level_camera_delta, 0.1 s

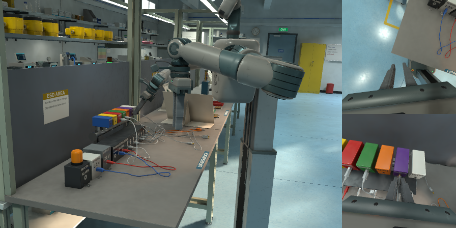R -211 401 1921, -54 83 15, 27 0 96, 13. L 32 255 1037, 0 100 0, -22 0 97, 27. Base. Camera 1405, 1 21 98, 100 -4 0

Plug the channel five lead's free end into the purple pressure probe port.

R489500503500500501487 L499500500500500500500 B500500500
